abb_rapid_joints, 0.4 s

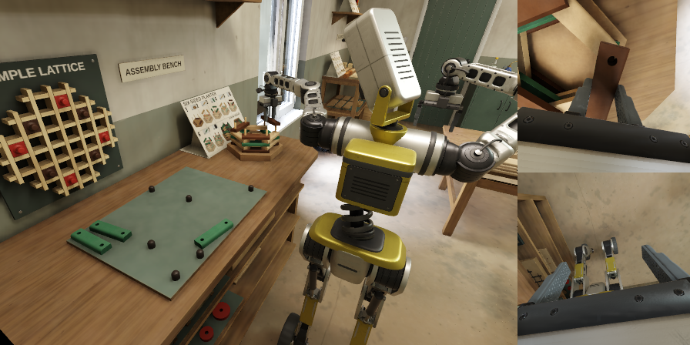R joints 129 39 -99 104 -57 98 -115, 378 -142 295, 0 0 -100, 0 -100 0, 110. L joints 102 18 95 47 76 91 -5, 462 584 162, 0 0 -100, 87 -50 0, 35. Torso joints 401. Base. Camera -818 -21 632, 77 40 -49, 47 -88 3
T_ROB_R: MoveAbsJ [128.7,38.6,-99.4,104.1,-57.2,97.5,-114.8], vmax, fine, tool0;
T_ROB_R: g_MoveTo 110.0;
T_ROB_L: MoveAbsJ [101.7,17.8,94.9,47.4,76.3,91.4,-4.7], vmax, fine, tool0;
T_ROB_L: g_MoveTo 35.0;
Set_torso [401.2];
Set_base [0.0,0.0,0.0];

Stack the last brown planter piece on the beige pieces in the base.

T_ROB_L: MoveAbsJ [99.6,17.6,96.1,48.4,77.3,89.4,-5.3], vmax, fine, tool0;
T_ROB_L: g_MoveTo 25.9;
Set_base [0.3,0.0,0.0];
